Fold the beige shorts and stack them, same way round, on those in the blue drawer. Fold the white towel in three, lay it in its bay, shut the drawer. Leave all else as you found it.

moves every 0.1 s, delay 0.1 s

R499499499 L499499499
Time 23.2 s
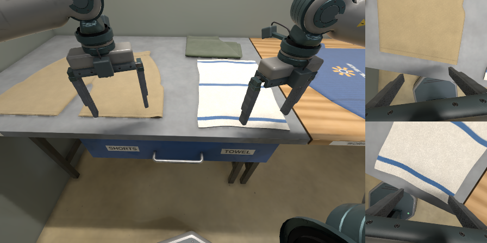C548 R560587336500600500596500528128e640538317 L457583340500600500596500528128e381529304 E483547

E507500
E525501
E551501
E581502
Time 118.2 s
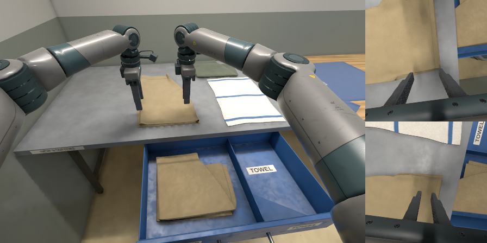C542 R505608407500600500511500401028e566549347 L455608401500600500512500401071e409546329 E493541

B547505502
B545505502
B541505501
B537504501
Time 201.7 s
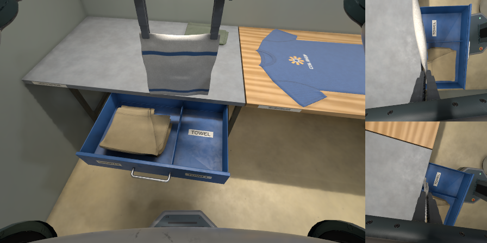C556 R527575391500600500497500400005e590525336 L470575393500600500497500400005e409526336 E500554

hold
R500498498
hold
hold
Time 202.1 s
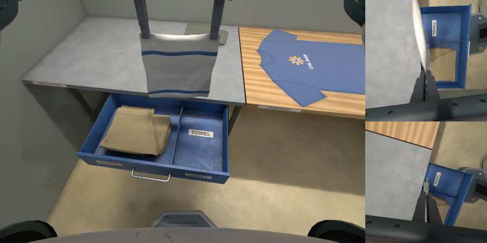C555 R527575391500600500497500400005e590525336 L470575393500600500497500400005e409526336 E500554

hold
hold
hold
hold
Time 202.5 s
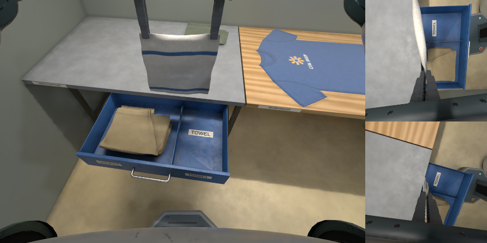C555 R527575391500600500497500400005e590525336 L470575393500600500497500400005e409526336 E500554

hold
hold
hold
hold
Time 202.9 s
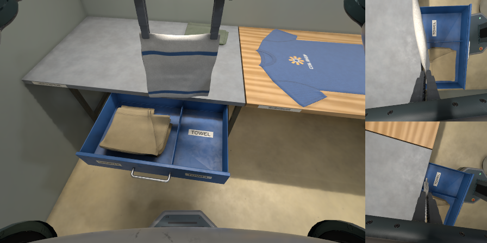C555 R527575391500600500497500400005e590525336 L470575393500600500497500400005e409526336 E500554

hold
hold
hold
hold
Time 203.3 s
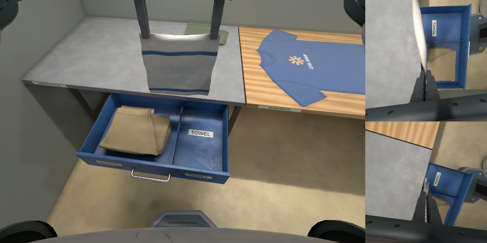C555 R527575391500600500497500400005e590525336 L470575393500600500497500400005e409526336 E500554

hold
hold
hold
hold
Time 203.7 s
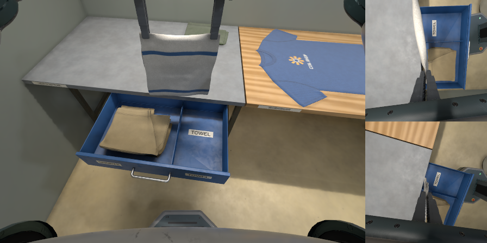C555 R527575391500600500497500400005e590525336 L470575393500600500497500400005e409526336 E500554

hold
hold
hold
hold
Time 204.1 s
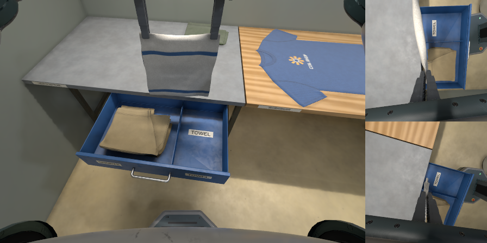C555 R527575391500600500497500400005e590525336 L470575393500600500497500400005e409526336 E500554

hold
hold
hold
hold
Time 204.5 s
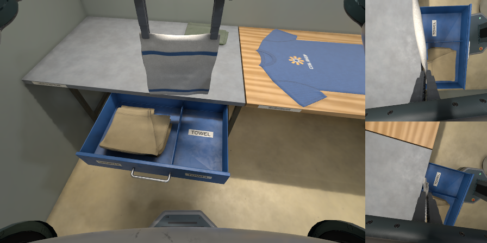C555 R527575391500600500497500400005e590525336 L470575393500600500497500400005e409526336 E500554

hold
hold
hold
hold
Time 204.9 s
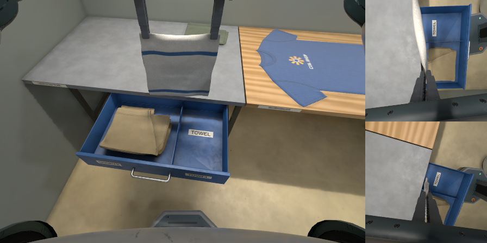C555 R527575391500600500497500400005e590525336 L470575393500600500497500400005e409526336 E500554

hold
hold
hold
hold
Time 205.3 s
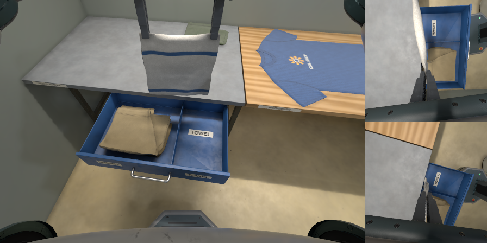C555 R527575391500600500497500400005e590525336 L470575393500600500497500400005e409526336 E500554

hold
R500499499500499500500 L500499497500499500500
R501499499500498500500 L500499495500498500500
R501499499500497500500 L500499492500496500500
R501499499500495500500 L501499489500495500500
R501499499500493500500 L502498485500492500500
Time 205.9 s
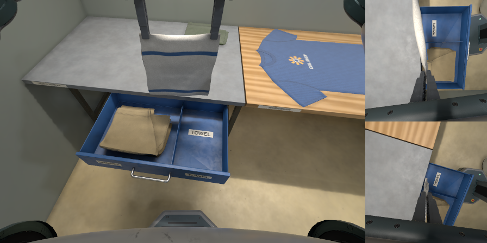C555 R528575391500600500499500400005e590525336 L470575392500600500499500400005e408526336 E500554

R501499500501491500500 L502498481500491500500
R501499500501489500500 L503499478500489500500
R501499501500487500500 L503499475500487500500
R500499501500485500500 L505499472499485500500
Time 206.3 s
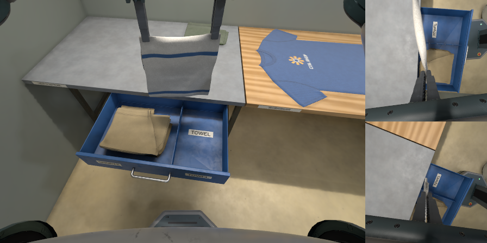C555 R528575392500600500508500400005e590525336 L471575387500600500508500400005e405526335 E500554

R500499501500484500500 L505499470499484500500
R499499501500483500500 L507499468499483500500
R498499500500482500500 L508499466500483500500e493495496
R497499500500481500500 L510499465500481500500e494494496
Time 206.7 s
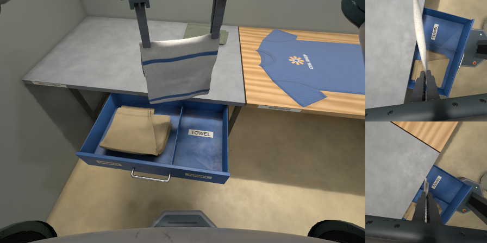C555 R528575392500600500525500403005e590526336 L472575378500600500526500403005e402526334 E500554

R496499500501480500500 L511499464499480500500e496495497
R495499500501480500500 L512500463499480500500e498496498
R493499499501479500500 L513500463499479500500e500494498
R492500498500479500500 L515499463499479500500
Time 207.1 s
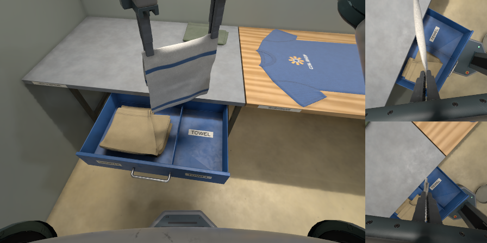C555 R527575393500600500546500411005e589526337 L476576367500600501546501411005e400524332 E500554

R491500497500479500500 L517499464499479499500
R490500497500479500500 L518499464499479499500
R490499496500479500500 L518500465500479500500
R489499495500479500500 L519500466500479500500
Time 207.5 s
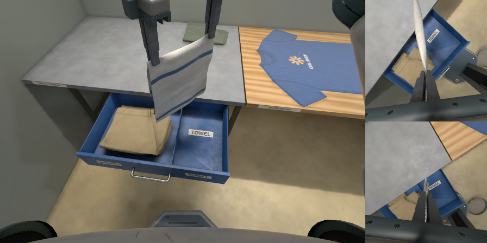C555 R524575393500600500566500425005e586526337 L481575355500600500566500425005e400520332 E500554

R488499494500479500500 L519499468500479500500
R487500493500479500500 L520499470499479500500
R487500493500480500500 L520500471499480500500
R487500493500481500500 L519500473499481500500
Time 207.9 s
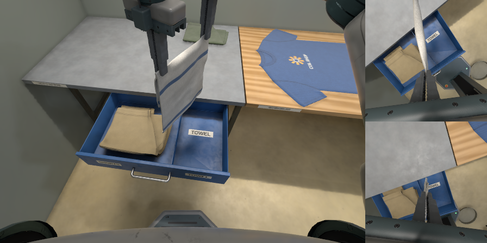C555 R520576391500600500582500443005e584527338 L487576345500600501582501443005e404517332 E500554

R487500492500482500500 L519500475500482500500
R487500491500483500500 L518500478500483499500
R488500491500484500500 L517500480500484499500e514488500
R489499491500486500500 L515500482500486499500e513490500
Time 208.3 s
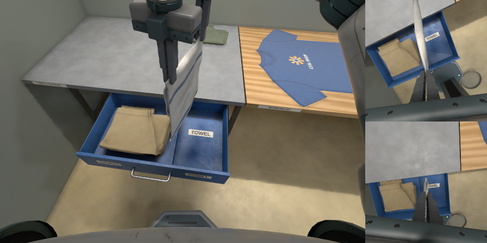C555 R515576389500600500592500461005e581527339 L493576337499600500592501461005e409513333 E500554

R490500492500487500500 L514500484500487500500
R491500492501489500500 L512500486499489500500
R492500493500490500500 L510500488499490500500
R493500494500492500500 L508500491500492500500
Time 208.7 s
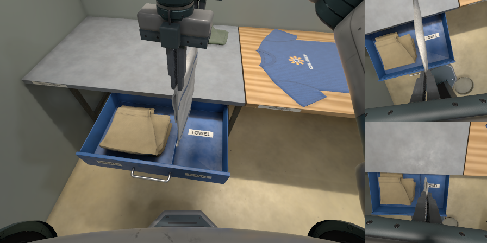C555 R512576387500600500597500476005e580528339 L498576331500600500597500476005e414510333 E500554

R495500495500494500500 L506501493500494500500
R496503496 L504503494
R497506497500498500500 L503506496500497500500
R498512498500498500500 L502512497
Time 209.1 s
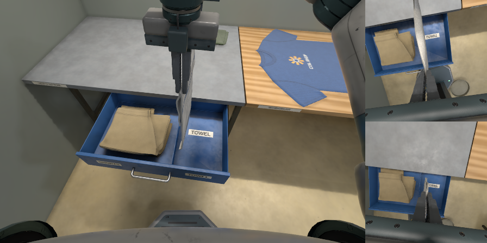C555 R510577386500600500599500483005e579528339 L500577329500600500599500483005e416509333 E500554

R498516498 L501516498
R499519498 L501519498
R499520498500499500500 L501520498500499499500
R500521498 L500522498
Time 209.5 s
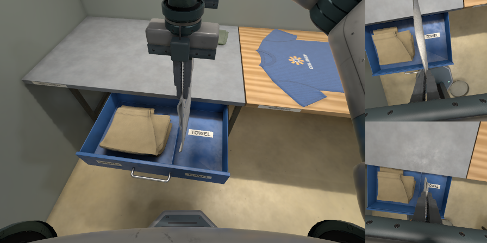C555 R509582385500600500599500485005e579531340 L501582329500600500599500485005e417511334 E500554

R500522498 L500522498
R500524499 L500524499
R500526499 L500526499
R500528499 L500528498
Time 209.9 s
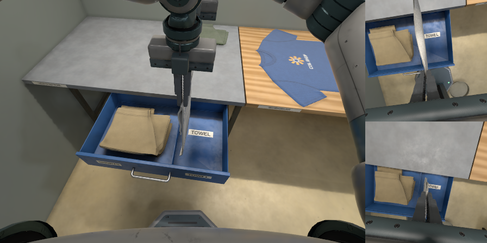C555 R509589385500600500599500485005e580535340 L501589328500600500599500485005e417516336 E500554

R500529499 L500529499
R500529499 L500529498
R500529499 L500529499
R500527498 L500527499
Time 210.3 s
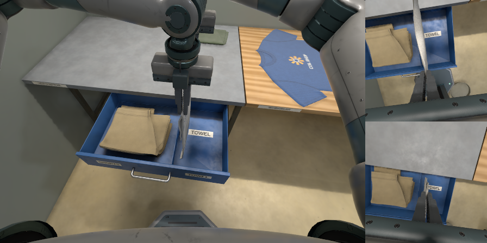C555 R509599385500600500599500485005e581541341 L501599328500600500599500485005e417522338 E500554

R500525499 L500525499e503514504
R500522499 L500522498e503511503
R500519499 L500519498e501512503
R500514498 L500514498
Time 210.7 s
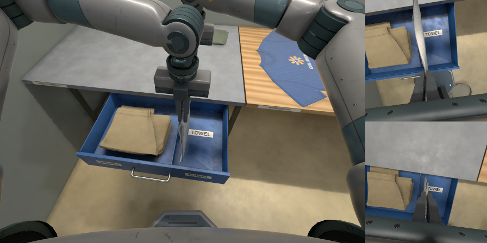C555 R509608385500600500599500485005e582546341 L501608328500600500599500485005e418526339 E500554

R500509499 L500510499
R500504499
hold
hold
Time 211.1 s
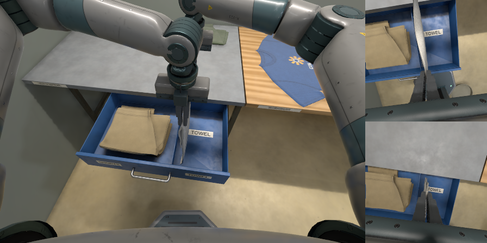C555 R509612385500600500599500485005e582548341 L501612328500600500599499485005e418529340 E500554

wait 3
R500501499 L500501499
R501502499 L500503499
R501505499 L501506499
R502508498 L502508499
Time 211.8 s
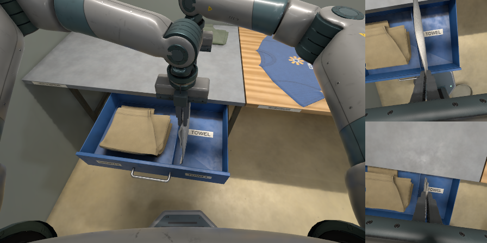C555 R509613385500600500599500485005e582549341 L501613328500600500599500485005e418530340 E500554

R502510498 L503509498
R503510498 L503510498
R504509498 L504509498
R506509498 L506509498
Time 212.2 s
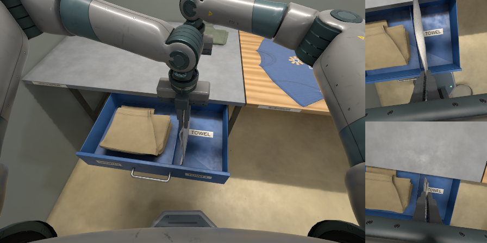C555 R510616385500600500599500485005e583550341 L502616328500600500599500485005e419532340 E500554

R509508498 L509508498
R512508498 L511509497
R514509497 L513509497
R515510497 L514510496
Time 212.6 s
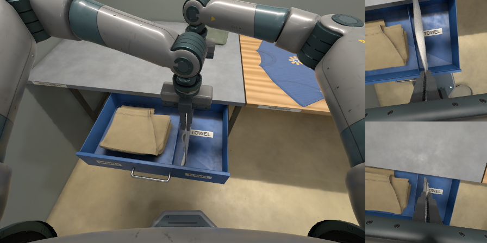C555 R513619385500600500599500485005e585552340 L504619328500600500599500485005e422534341 E500554

R515512496 L515512497
R516514497 L516514497
R517516496 L518516497
R518517496 L519517496
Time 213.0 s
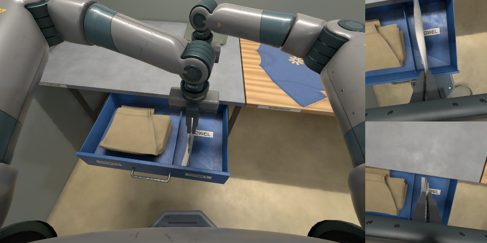C555 R517623384500600500599500485005e590555339 L509623327500600500599500485005e428537343 E500554

R520518496 L520519496
R520519496 L520520496
R520520496 L520520496
R520520496 L520520496
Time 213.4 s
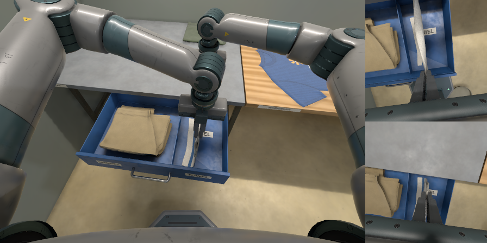C555 R524629383500600500599500485005e595558337 L515629326500600500599500485005e435542344 E500554

R520520496 L519519496501500500500e522512501
R519519496 L518518496
R517517497 L518518496
R517516497 L517517496
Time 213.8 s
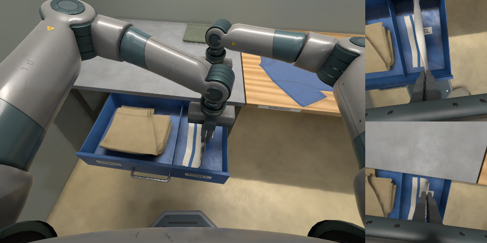C555 R530636382500600500599500485005e601562335 L522636325500600500599500485005e442546344 E500554

R517517497 L517517496
R518517496 L517517497
R518517496e513505493 L518517497
R517516496e512506493 L518517497
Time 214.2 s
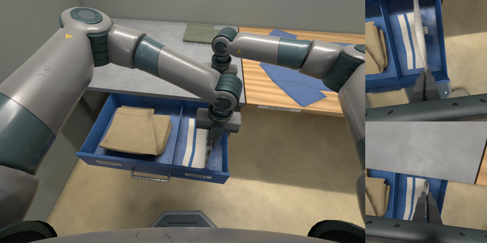C555 R536642381500600500599500485005e605565332 L528642324500600500599500485005e449551344 E500554

R517516497 L517517496
R516516497 L516516496
R515515497 L515514497
R514513497 L514513497
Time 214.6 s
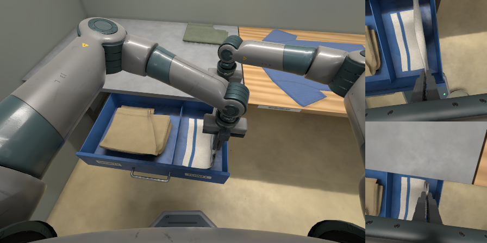C555 R542648380500600499599500485005e609567330 L533648324500600500599500485005e455555343 E500554

R512511497 L512512497
R510509497 L510510497
R507507498 L507507498
R505504498 L504504499
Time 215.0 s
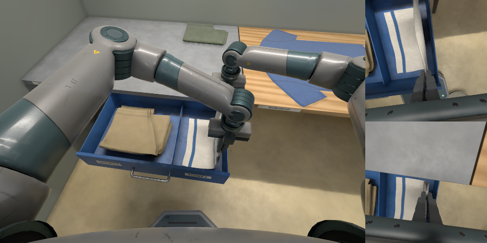C555 R546652379500600500599500485005e612569328 L538653323500600500599500485005e460559342 E500554

R502502499 L502502499
hold
hold
hold
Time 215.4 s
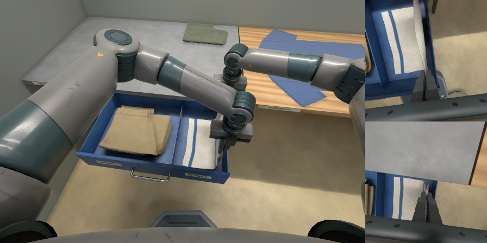C555 R548654379500600500599500485005e613570327 L539654323500600500599500485005e461560342 E500554

hold
hold
R499498499
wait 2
R494499499 L495500499
R490501500 L490501500
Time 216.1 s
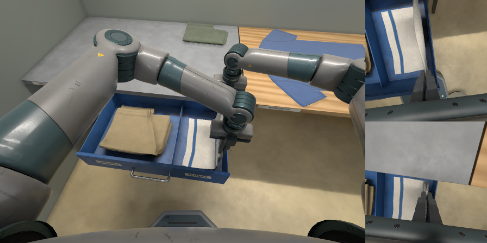C555 R548654379500600500599500485005e613570327 L539654323500600500599500485005e461560342 E500554

R485503500 L485503501
R484505501 L483505501
R482506501 L482506501
R482507501 L482508501e485502502
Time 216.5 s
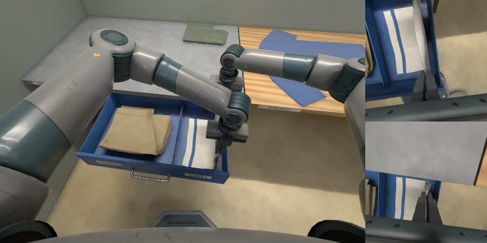C555 R544655380500600499599500485005e610570329 L536655323500600500599500485005e457561342 E500554

R481509501501500500500 L481509501
R480510501 L480510501
R480511501 L480510501
R481511501 L480511501
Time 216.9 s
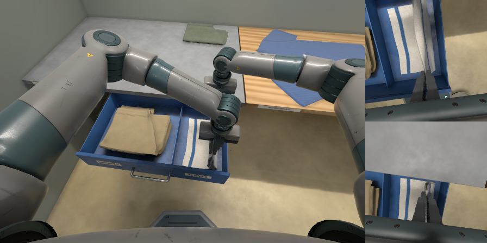C555 R538658380500600500599500485005e605573331 L530658324500600500599500485005e453561343 E500554

R481511501 L481512501
R481512501 L481513501
R481513501 L481513501
R481514501 L481514501
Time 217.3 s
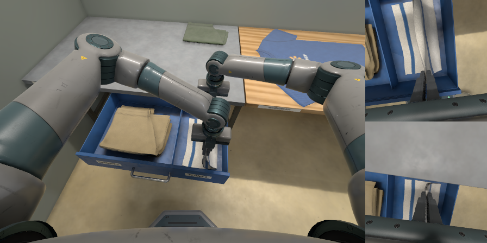C555 R532662381500600500599500485005e599575333 L524662325500600500599500485005e447564343 E500554

R481514501 L481514501
R482514501 L482515500
R483514501 L483515500
R484514501 L484515500e488506499
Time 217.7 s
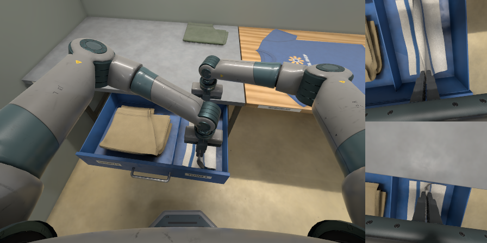C555 R526667382500600500599500485005e594578334 L518667325500600500599500485005e442567343 E500554

R484515500 L484515501
R484515500 L484515501
R485516501 L485516501
R486515501 L486516500
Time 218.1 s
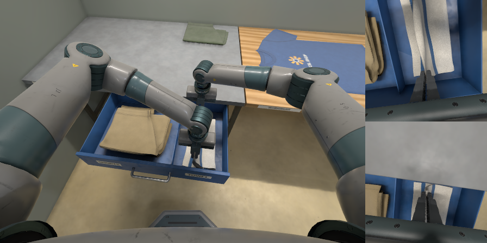C555 R521672382500600500599500485005e588582335 L513672326500600500599500485005e438569342 E500554

R488516500 L487516500
R488515500 L488515500
R490515500 L489515500
R491514500 L491514500
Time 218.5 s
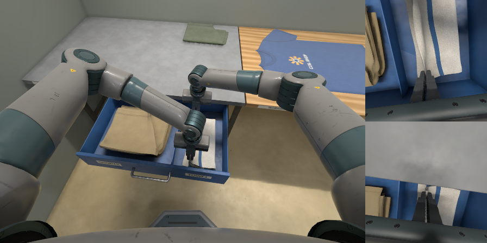C555 R517678383500600500599500485005e583585335 L509678326500600500599500485005e434573342 E500554

R493513500 L493514499
R495511499 L495512500
R497507499 L497508500
hold
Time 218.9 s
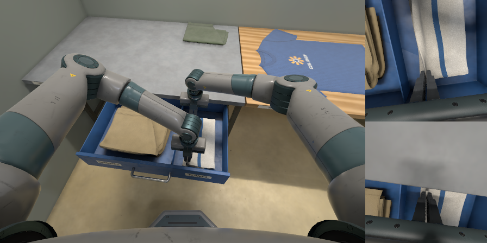C555 R515683383500600500599500485005e579588335 L506683326500600500599500485005e433576341 E500554

hold
hold
R499499499500500500539 L499499499500500500539
hold
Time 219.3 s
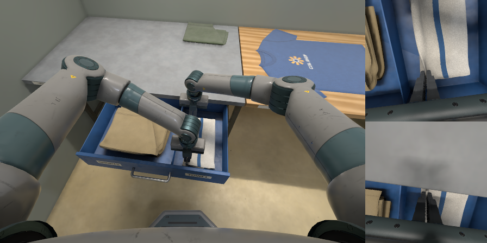C555 R514684383500600500599500485005e579588335 L506684326500600500599500485005e432577341 E500554

L499498499
hold
R500498499
R499497500
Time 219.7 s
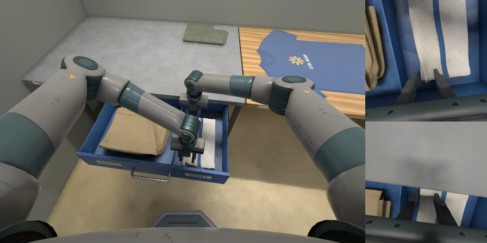C555 R514684383500600500599500485044e579588335 L506684326500600500599500485044e432576341 E500554

L499498499
R498497500
L499497500
R499498499 L499498500
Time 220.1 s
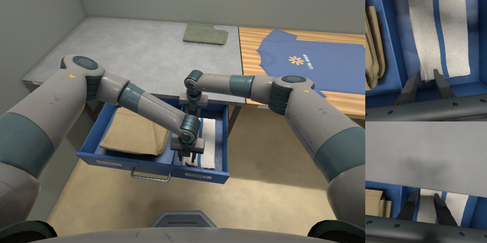C555 R514683383500600500599500485044e578588335 L505683326500600500599500485044e432576341 E500554

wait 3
L500499499
hold
R501499499
hold
hold
